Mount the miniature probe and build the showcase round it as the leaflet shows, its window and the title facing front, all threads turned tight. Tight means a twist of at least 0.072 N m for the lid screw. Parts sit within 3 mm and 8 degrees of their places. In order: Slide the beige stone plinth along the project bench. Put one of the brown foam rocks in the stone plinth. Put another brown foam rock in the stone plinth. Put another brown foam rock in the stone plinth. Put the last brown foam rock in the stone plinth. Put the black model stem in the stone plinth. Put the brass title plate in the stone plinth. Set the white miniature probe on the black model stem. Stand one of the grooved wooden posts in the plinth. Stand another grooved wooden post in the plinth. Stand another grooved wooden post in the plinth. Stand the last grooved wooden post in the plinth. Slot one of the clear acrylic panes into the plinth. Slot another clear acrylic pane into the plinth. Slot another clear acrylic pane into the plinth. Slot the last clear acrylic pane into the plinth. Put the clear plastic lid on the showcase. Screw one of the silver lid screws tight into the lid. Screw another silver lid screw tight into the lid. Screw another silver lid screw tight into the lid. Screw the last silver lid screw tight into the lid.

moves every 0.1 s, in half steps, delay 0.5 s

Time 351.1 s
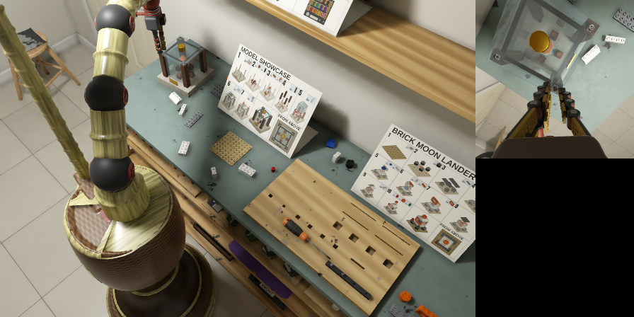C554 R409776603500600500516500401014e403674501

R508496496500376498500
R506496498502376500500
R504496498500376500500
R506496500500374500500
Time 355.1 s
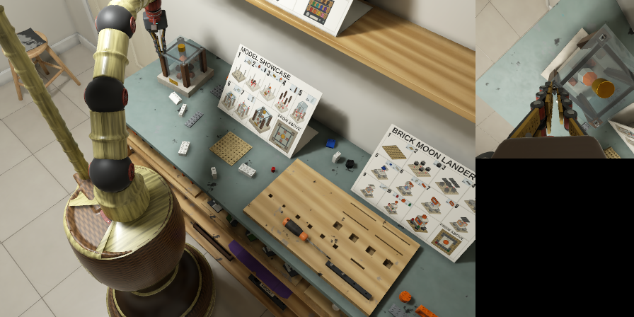C554 R410777601501600500600499494007e404674501

R500498506502624500500
R502498506502624500500
R504498506502626500500
R506498504500626500500
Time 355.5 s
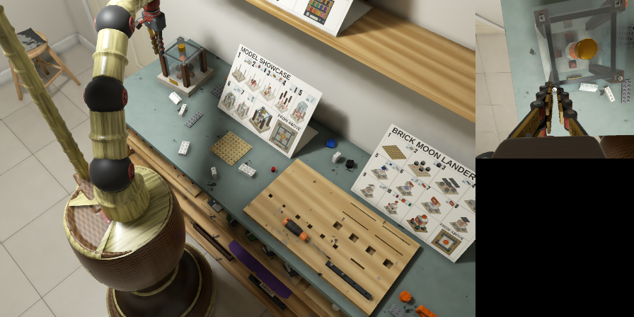C554 R409777602500600499557499418007e403675502

R506498502500616500510
R504498500502574498507
R502498498502528498500
hold
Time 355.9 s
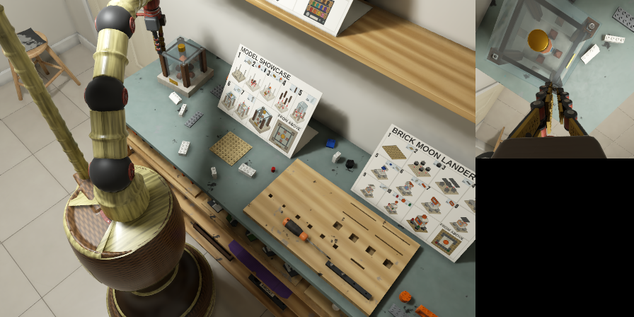C554 R408777603500600500472500404007e403676503

R500498496500500500500
R500500496
hold
hold
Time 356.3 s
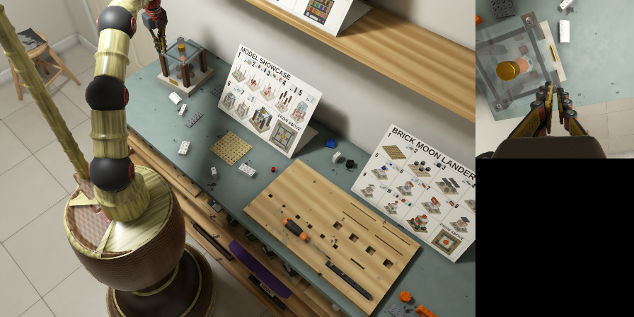C554 R409777604500600500418500442009e404676503

R498496494500450500500
R496492492500400500500
R494492490500376500500
R496492490500374500500
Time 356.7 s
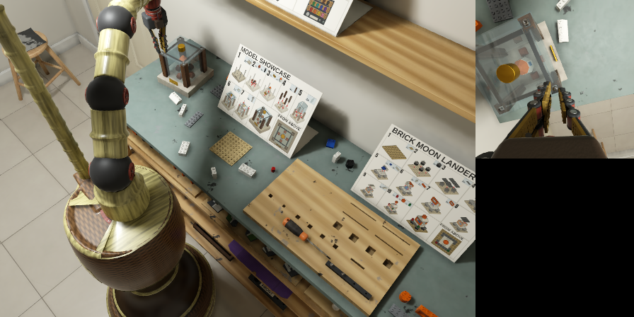C554 R409776605500600500418500443014e404676503

R499494488500374500500
R500494490500376500500
R502496490500376500500
R504496492500376500500
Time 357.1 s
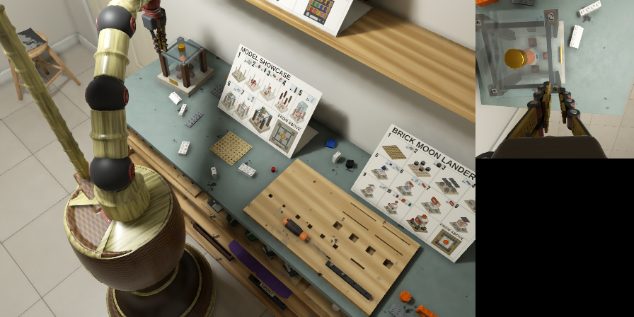C554 R409776604500600500461500408014e403675502

R504496492500376500500
R506496492500376500500
R506496492500374500500
R506496496500374500500
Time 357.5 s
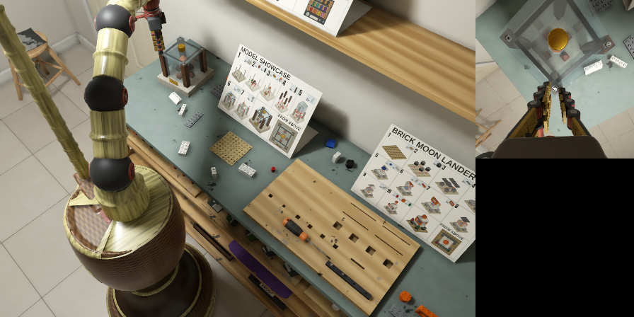C554 R409776602500600500548500412014e403674501

R506494498500376500500
R506496498500376500500
R506496500500376500500
R504496502502376500500
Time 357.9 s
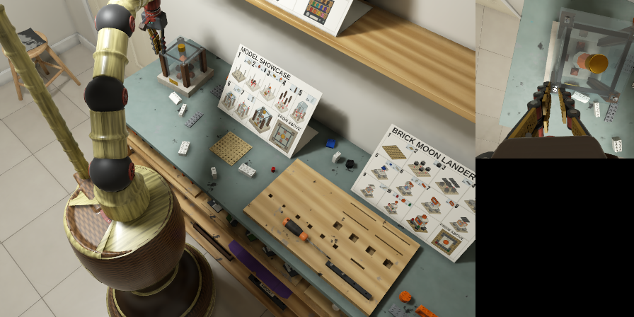C554 R410776601500600500599500483014e404673500

R502496502502376500500
R500496502500374500500
R500496504500374500500
R500496504502376500500
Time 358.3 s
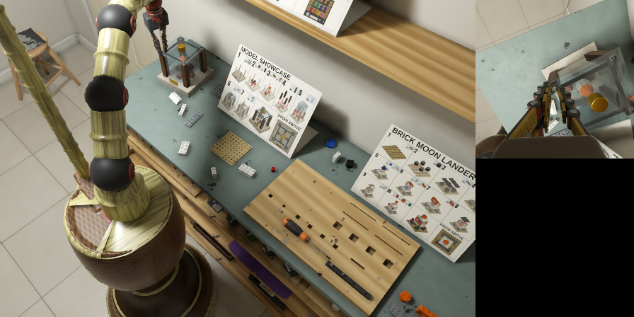C554 R411776602500600500575500567014e405674501

R498498502502376500500
R496498502502376500485
R494500502500376500500
R494500500500384498500
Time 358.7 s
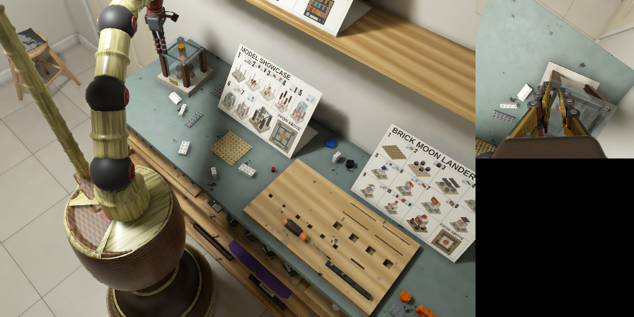C554 R412776603500600500494500600014e405675502

R496500498502424500500
hold
R500498496500496500500
hold
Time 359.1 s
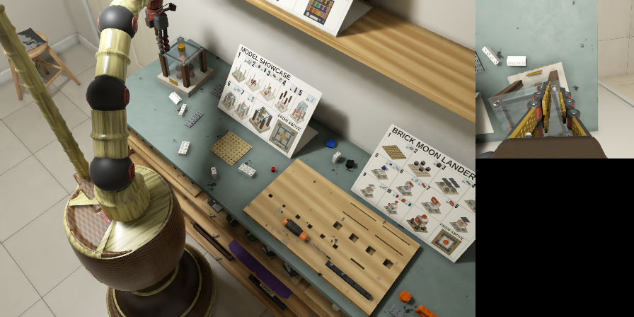C554 R411776604500600500418500558014e405676503

hold
hold
hold
R502496496500550500500
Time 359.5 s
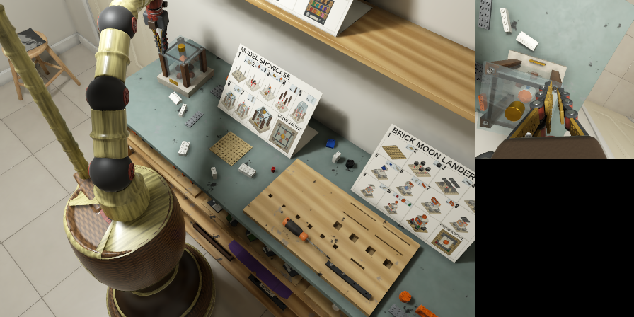C554 R411777605500600500404500528008e404676503

R504496494500600500500
R504496492500622500500
R504496492500622500500
R502496492500624500500
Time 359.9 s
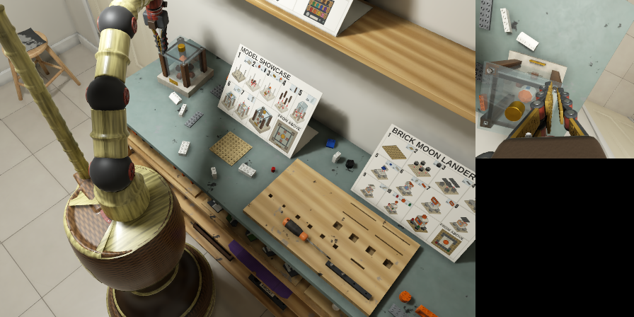C554 R411777605500600500404500528007e404676503

R500496490500626500500
R498496492500626500500
R496496492500624500500
R496496492500624500500
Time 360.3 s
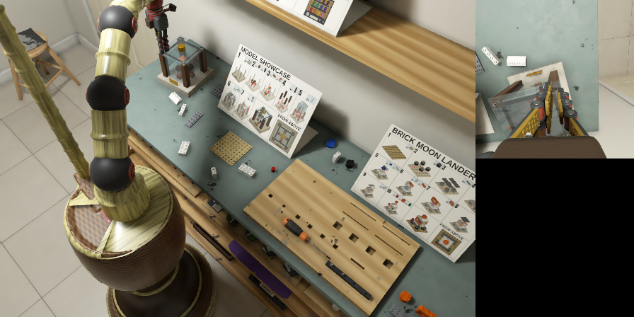C554 R412777604500600500452500588007e405675502

R494498494500624500500
R494498496500624500500
R494498496500624500500
R492498498502626500500
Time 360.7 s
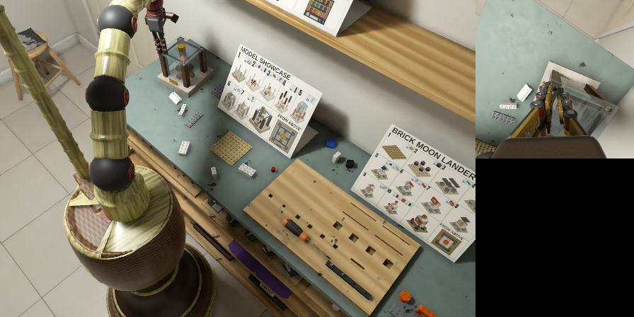C554 R412777602500600500539500592007e405674501

R494498500502626500500
R494498502502624500500
R494498504500624500500
R496498504502624500500
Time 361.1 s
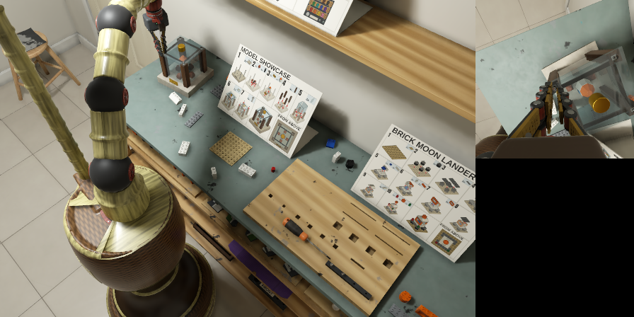C554 R411777601500600499596500528007e404674501

R498498504502626500500
R498498506502626500500
R500498506502624500500
R502498506502624500500
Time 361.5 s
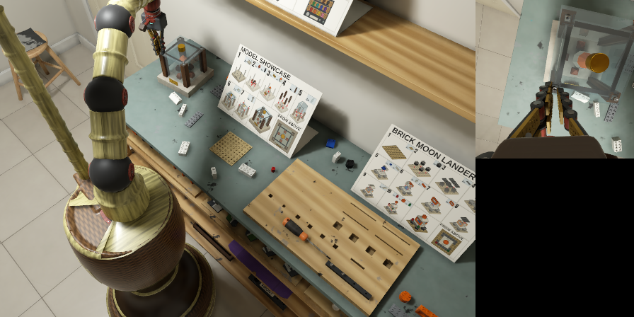C554 R409777601500600500582499442007e403674501

R504498504502624500500
R506498504502624500500
R506498502500624500500
R506498502500624500500
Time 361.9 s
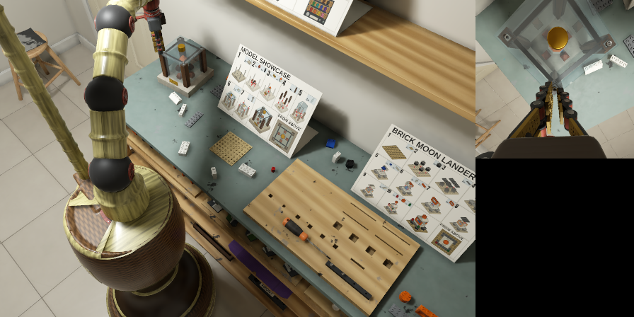C554 R408777603500600500505500400007e403675502

R506498500500616500510
R504498498500576498507
hold
hold
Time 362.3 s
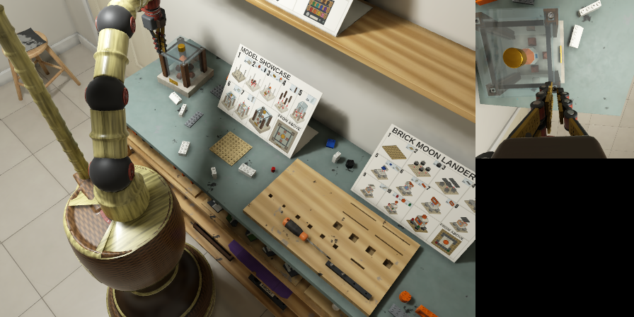C554 R409777604500600500426500433007e404676503

hold
hold
hold
hold
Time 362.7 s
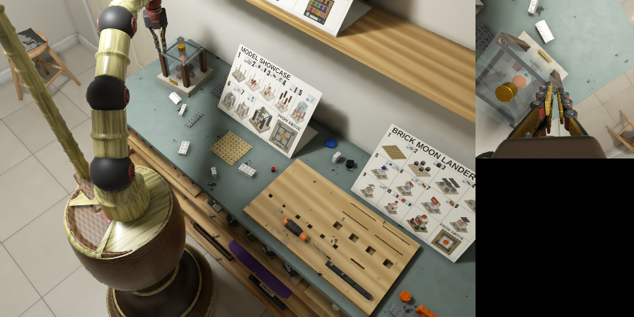C554 R410777605500600500401500483012e404676503

R498496496500450500500
R496492494500400500500
R494492492500376500500
R494492492502374500500
R496494490500376500500
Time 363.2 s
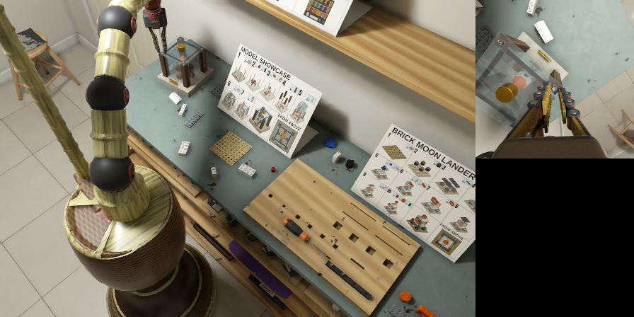C554 R410776605500600500401500483014e404676503

R498494490500376500500
R500494490500376500500
R500496490500376500500
R502496490500376500500
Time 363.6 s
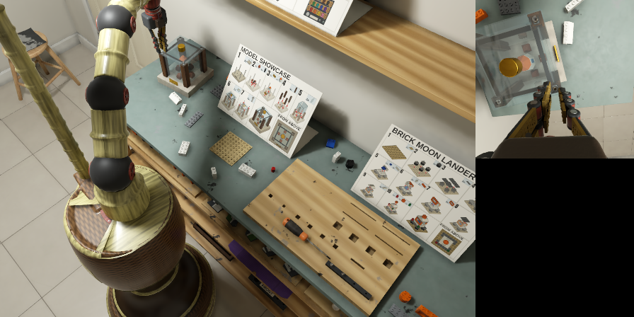C554 R409776604500600500443500418014e403675502

R502496490500376500500
R504496490500376500500
R506496492500376500500
R506496494500376500500
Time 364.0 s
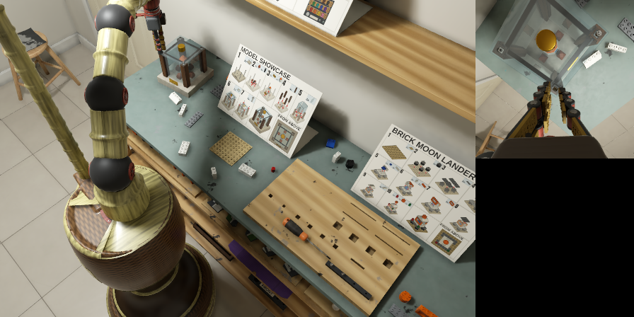C554 R409776603500600500528500404014e403674501

R506496496500374500500
R506496498500374500500
R506496498500376500500
R506496500500376500500
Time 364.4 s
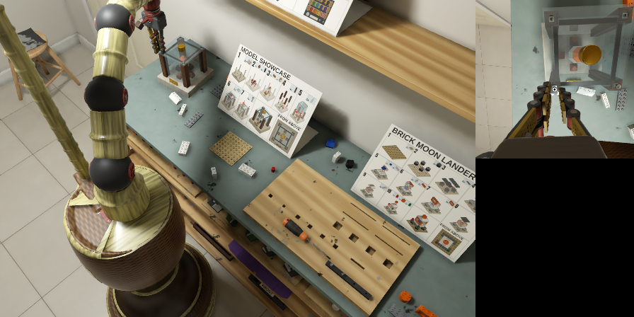C554 R410776602500600500592500462014e404673501

R504498500502376500500
R502496502502376500500
R502496502502376498500
R500496504500376498500
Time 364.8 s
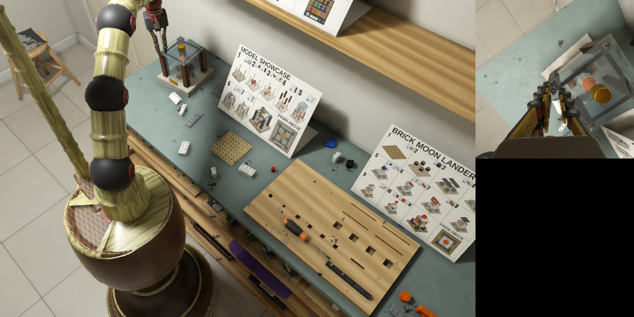C554 R411776602500600500587500549014e405673501

R498496504500376500500
R496496504500376500500
R496498502502376500485
R494500500502376500500
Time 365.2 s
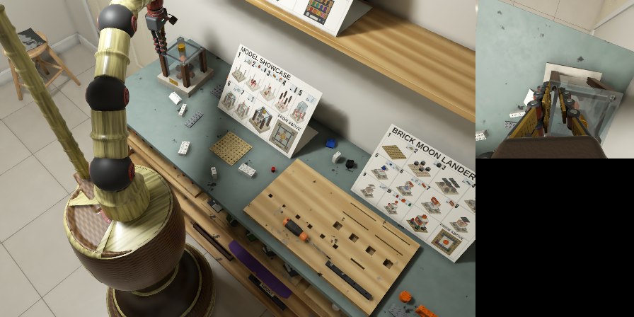C554 R412776603500600500516500599014e405674502

R496502500500384500500
R496500500500424500500
hold
R500498496
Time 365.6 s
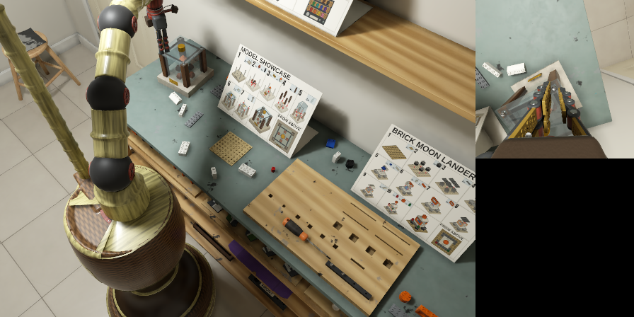C554 R411776604500600500433500575014e405675503

hold
hold
hold
R502498494500550500500
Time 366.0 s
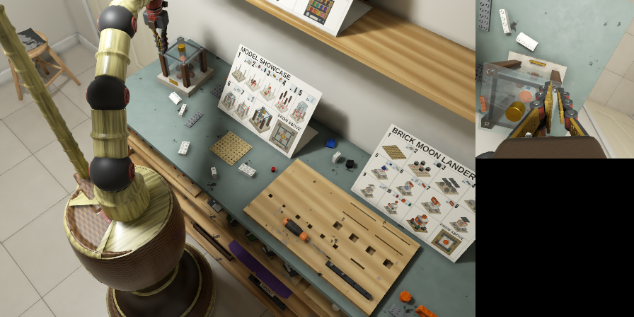C554 R411777605500600500404500528008e404676503

R504498494500598500500
R504498492500622500500
R504498492500624500500
R502498490500626500500
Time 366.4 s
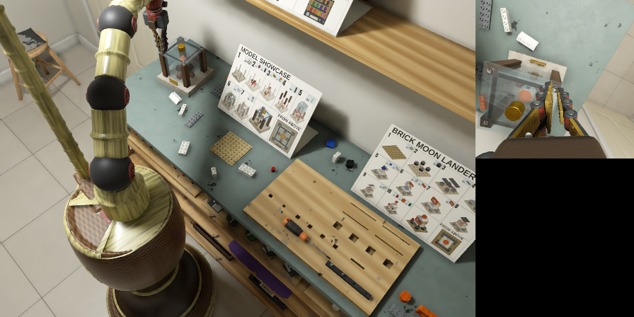C554 R411777605500600500404500528007e404676503

R500498490500624500500
R498498492500624500500
R496498492500624500500
R494498494500626500500
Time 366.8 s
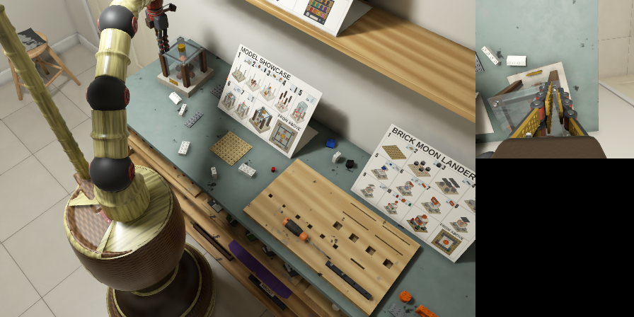C554 R412777604500600500452500588007e405675503

R494498494500626500500
R494498496500624500500
R492498498500624500500
R492498500502626500500
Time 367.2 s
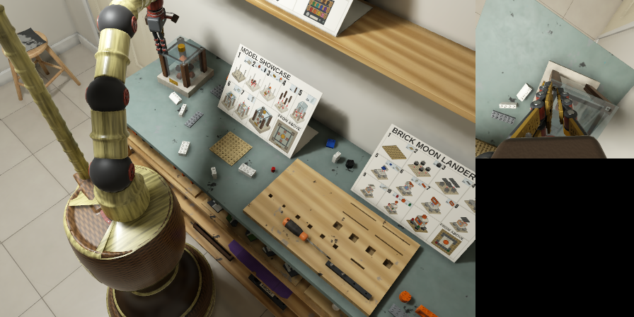C554 R412777602500600500538500592007e405674502

R494498502502626500500
R494498504502624500500
R496498504502624500500
R496498506500626500500
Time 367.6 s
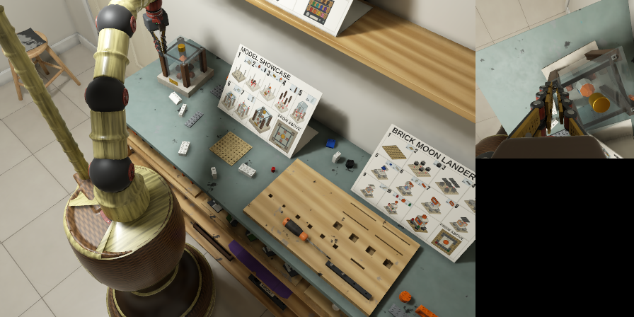C554 R411777601500600499596500528007e404674501

R498498506500626500500
R500498506502624500500
R502500506502624498500
R504500506502624498500
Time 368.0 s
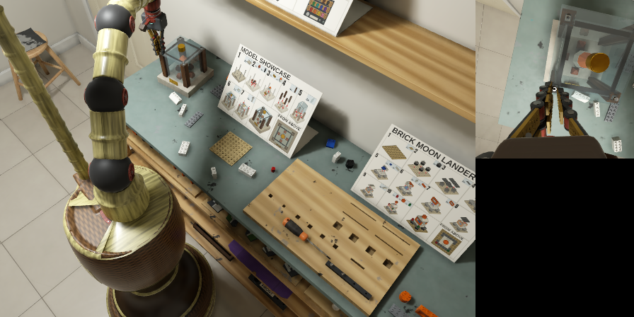C554 R409777601500600500582500442007e404674501

R504498504502624498500
R506498504502624500500
R508498502502626500500
R508498500500626498500
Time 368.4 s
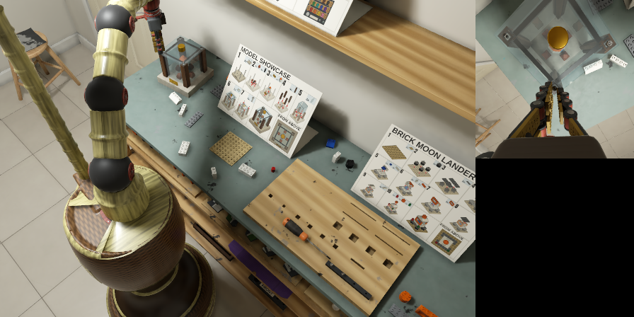C554 R408777603500600499506499400007e403675503

R508498500500616498510
R504498500500574498507
R502498498502530498500
Re500522508
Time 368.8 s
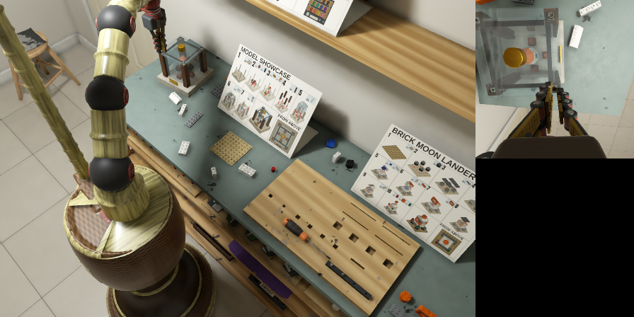C554 R409777604499600500426499433007e404676503

hold
hold
hold
hold
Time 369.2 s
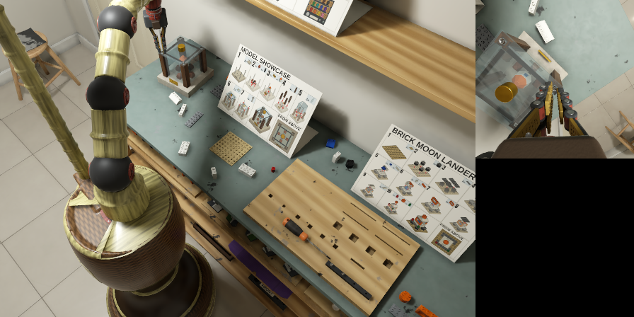C554 R410777605500600500401500483008e404676503

R498496496500450500500
R496492494500400500500
R494492494500376500500
R494494492500374500485
R496498490500376500500
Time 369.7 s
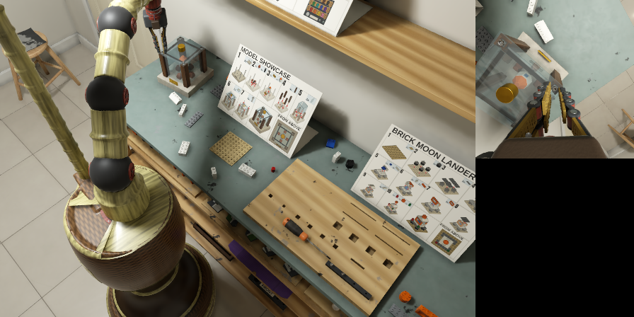C554 R410776605500600500401500483015e404676503

R496500490502384500500
R498500494502426500500
R498498494500470500500
R500498498
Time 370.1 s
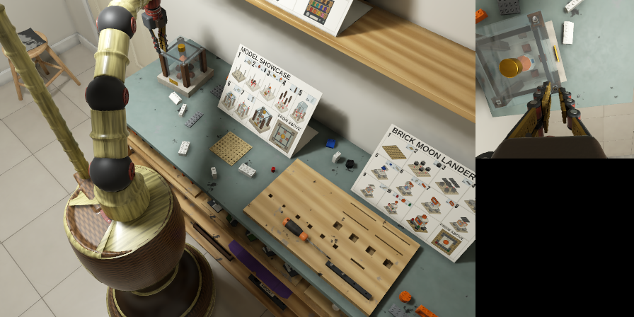C554 R409776604500600500443500418015e403676503

hold
hold
hold
R502498500500550500500
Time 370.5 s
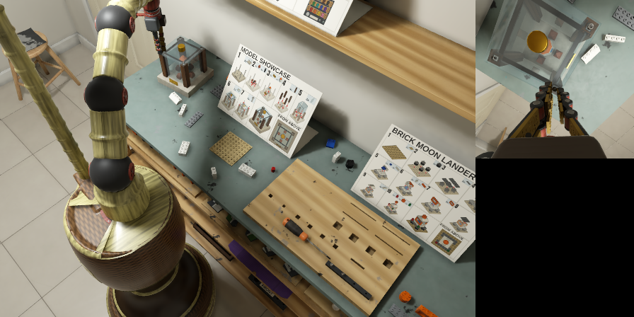C554 R409777603500600501495501400008e403675502

R502498502500600500500
R504498504500624500500
R504498502502626500500
R506498502502628500500
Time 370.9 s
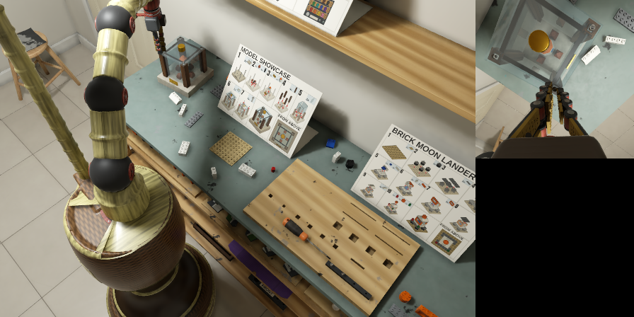C554 R409777603500600500495500400007e403675502

R506498500502618500500
R504498498500576500500
hold
R502498496500506500500
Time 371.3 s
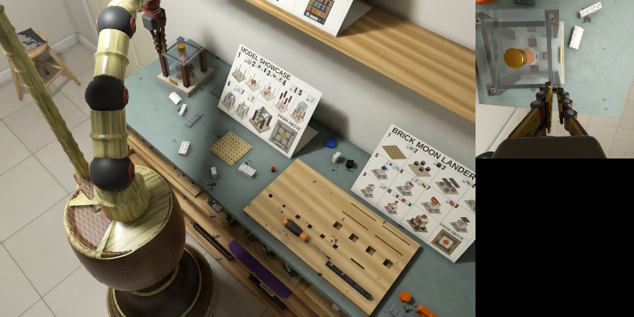C554 R409777604500600500426500432007e404676503

hold
R500498496500500498510
R500498496500500498507
hold
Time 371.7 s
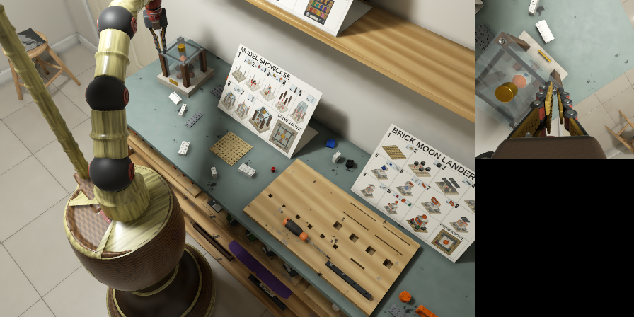C554 R410777605499600500402499482007e404676503

hold
hold
hold
hold
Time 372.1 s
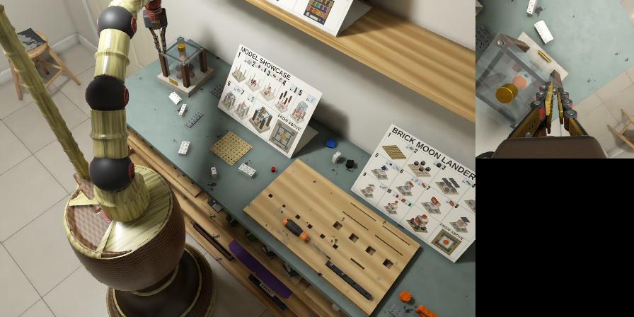C554 R410777605500600500401500483007e404676503

hold
R500486496500500500505
R502470492500498500500
R517448473500488500500
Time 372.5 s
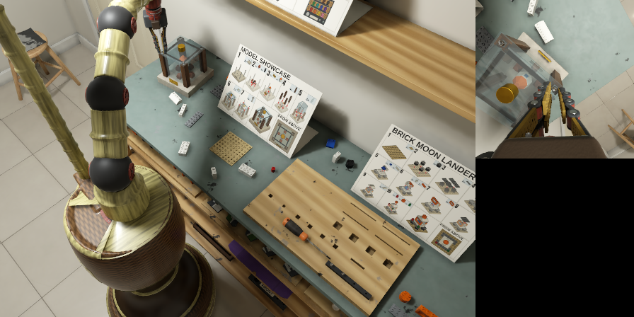C554 R410776605500600500401500483014e404676503

R537440444500476500500
R558450413502468500500
R571470393500462500500
R577488385498460500500
R579496388498458500500
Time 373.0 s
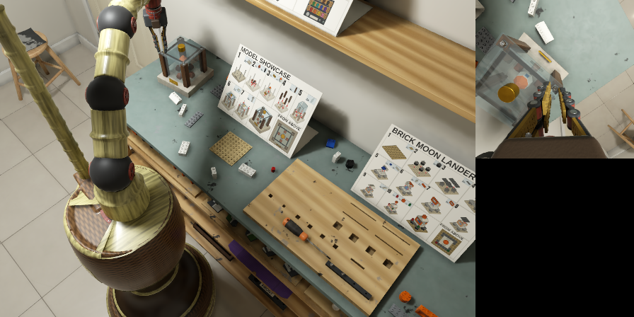C554 R411773604500600500402500482015e404673500

R579500388498456500500
R579500388498454500500
R577502385498454500500
R577504385498452498500
